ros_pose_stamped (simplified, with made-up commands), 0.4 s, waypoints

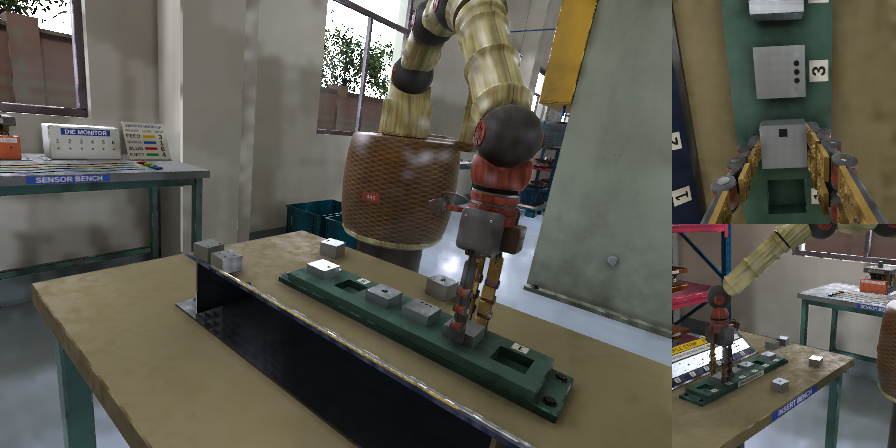R 663 426 904, 0 -1 -100, -99 14 0, 46. Base. Camera 1220 521 1176, -82 -51 -26, -55 83 10
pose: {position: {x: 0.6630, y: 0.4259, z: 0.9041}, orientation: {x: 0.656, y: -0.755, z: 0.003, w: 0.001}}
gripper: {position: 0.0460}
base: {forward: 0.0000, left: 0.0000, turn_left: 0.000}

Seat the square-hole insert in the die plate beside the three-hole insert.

pose: {position: {x: 0.6633, y: 0.4252, z: 0.9027}, orientation: {x: 0.656, y: -0.755, z: 0.003, w: 0.002}}
gripper: {position: 0.0582}
base: {forward: 0.0000, left: 0.0001, turn_left: 0.000}
